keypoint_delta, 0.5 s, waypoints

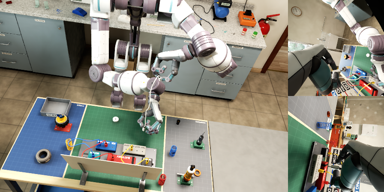R 107 1152 783, -65 51 -57, 64 -3 -76, 12, tips 24 36 133, 26 81 135, 9 54 93. L 146 815 835, -33 82 -47, 82 0 -58, 1, tips 25 -41 134, 27 -70 136, 8 -55 84. Base. Camera 1293, 7 74 66, 100 -10 0

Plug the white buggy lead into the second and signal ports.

R501500501505500492494500505t500505500i500493500m500500499 L501500500496499502504499497t500498499i501504498m500500500 B500500500
